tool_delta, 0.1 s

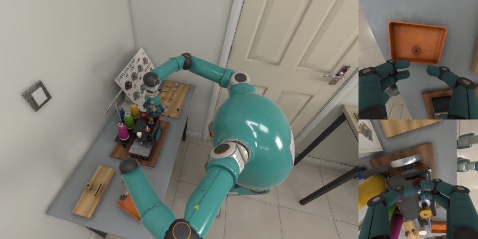R -116 753 707, 0 100 1, 91 0 -42, 5, tips 0 -12 128, 12 11 130, -12 9 130. L -157 838 297, -1 100 0, -88 -1 47, 30, tips 0 24 130, 12 -23 131, -12 -23 131. Base. Camera 918, 3 75 66, 100 -4 0

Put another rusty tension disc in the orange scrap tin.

R500500484500500500495t500503499i500497499m500497499 L477511458500500496500t500500500i500500500m500500500 B500500500
